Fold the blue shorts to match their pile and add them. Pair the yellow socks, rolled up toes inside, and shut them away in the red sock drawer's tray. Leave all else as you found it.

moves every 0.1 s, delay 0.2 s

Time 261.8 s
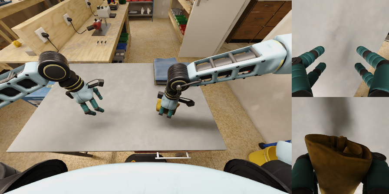C555 R526607305500600500467500406018t519483631i519517631m481517631r481481631e593521288 L443598305514599500535495406058t519537631i519463631m481463631r481538631e377554256 E500555

R526490515500492499500
R525493514500493499500
R523494513500494499500
R520496511500494500500
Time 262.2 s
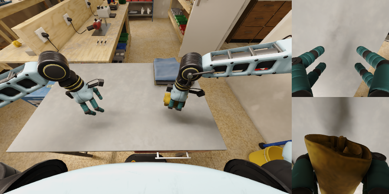C555 R536602312499600500478500402018t519483631i519517631m481517631r481481631e602522281 L443598305514599500535495406058t519537631i519463631m481463631r481538631e377554256 E500555

R517497509500495500500
R515498508501496500500
R513498507501496499500
R511499505
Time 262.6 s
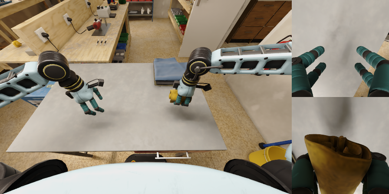C555 R542601315499600500484499401018t519483631i519517631m481517631r481481631e606523279 L443598305514599500535495406058t519537631i519463631m481463631r481538631e377554256 E500555

R507499503500498499500
hold
hold
hold
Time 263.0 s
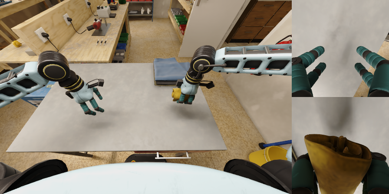C555 R546601317500600500487500401018t519483631i519517631m481517631r481481631e607524278 L443598305514599500535495406058t519537631i519463631m481463631r481538631e377554256 E500555

hold
B499500500
B498499500
B496499500
B495499500
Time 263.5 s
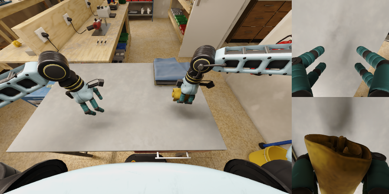C555 R546601317500600500487500401018t519483631i519517631m481517631r481481631e607524278 L443598305514599500535495406058t519537631i519463631m481463631r481538631e377554256 E500555

B494498500
B493498500
B491498500
B490497500
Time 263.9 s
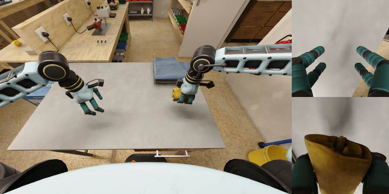C555 R546601317500600500487500401018t519483631i519517631m481517631r481481631e607524278 L443598305514599500535495406058t519537631i519463631m481463631r481538631e377554256 E500555

B490497500
B490497500
B490497500
B491497500
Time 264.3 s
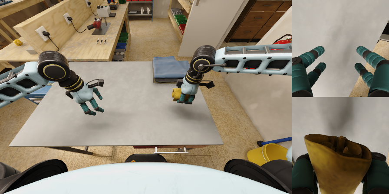C555 R546601318500600500487500401018t519483631i519517631m481517631r481481631e607524278 L443598305514599500535495406058t519537631i519463631m481463631r481538631e377554257 E500555

B491497500
B491498500
B492498500
B493498500
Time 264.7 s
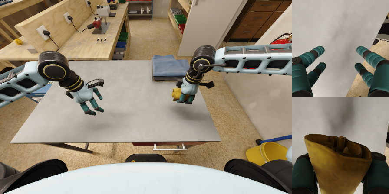C555 R546601318500600500487500401018t519483631i519517631m481517631r481481631e607524278 L443598305514599500535495406058t519537631i519463631m481463631r481538631e377554256 E500555

B495498500
B496499500
hold
B499500500
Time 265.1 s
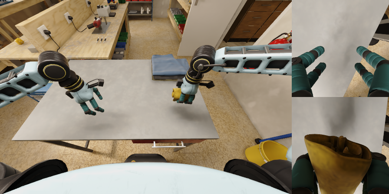C555 R546601318500600500487500401018t519483631i519517631m481517631r481481631e607524278 L443598305514599500535495406058t519537631i519463631m481463631r481538631e377555257 E500555

B499499500
B498499500
B496499500
B495499500
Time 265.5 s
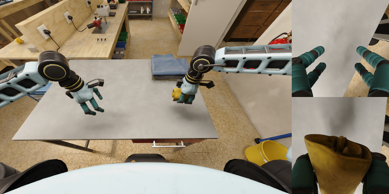C555 R546601317500600500487500401018t519483631i519517631m481517631r481481631e608524278 L443598305514599500535495406058t519537631i519463631m481463631r481538631e377554256 E500555

B494498500
B493498500
B491498500
B491497500
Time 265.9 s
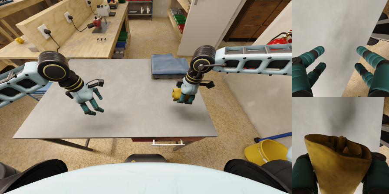C555 R546601317500600500487500401018t519483631i519517631m481517631r481481631e607524278 L443598305514599500535495406058t519537631i519463631m481463631r481538631e377554256 E500555

B490497500
B490497500
B490497500
B490497500
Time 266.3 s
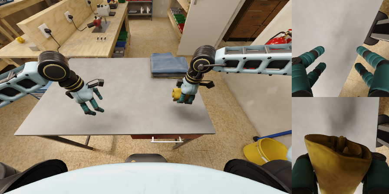C555 R546601317500600500487500401018t519483631i519517631m481517631r481481631e607524278 L443598305514599500535495406058t519537631i519463631m481463631r481538631e377554256 E500555

B491498500
B491498500
B492498500
B493498500
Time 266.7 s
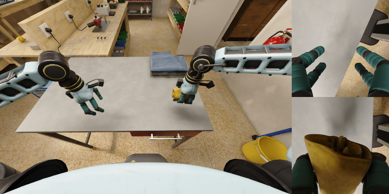C555 R546601318500600500487500401018t519483631i519517631m481517631r481481631e607524278 L443598305514599500535495406058t519537631i519463631m481463631r481538631e377555257 E500555

B495498500
B496498500
B497499500
hold
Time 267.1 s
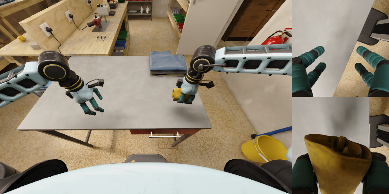C555 R546601318500600500487500401018t519483631i519517631m481517631r481481631e607524278 L443598305514599500535495406058t519537631i519463631m481463631r481538631e377555257 E500555

hold
B498499500
B496499500
B495499500
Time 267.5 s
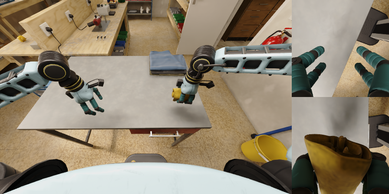C555 R546601318500600500487500401018t519483631i519517631m481517631r481481631e607524278 L443598305514599500535495406058t519537631i519463631m481463631r481538631e377555257 E500555

B494498500
B493498500
B492498500
B491497500
